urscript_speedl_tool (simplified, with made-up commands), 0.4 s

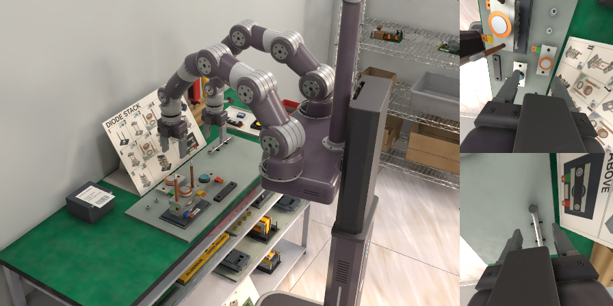R -62 1246 2003, 0 100 0, -83 0 56, 63. L -197 1136 1734, 1 100 -1, -84 2 54, 66. Base. Camera 1324, 0 55 83, 100 0 0

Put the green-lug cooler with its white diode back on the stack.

right: speedl(in_tool([0.000, -0.001, -0.001, 0.00, 0.00, 0.00]), a=5)
right: rq_move(85)
left: speedl(in_tool([-0.036, 0.050, 0.102, 0.00, 0.00, 0.00]), a=5)
left: rq_move(75)
set_base([0.000, 0.000, 0.000])
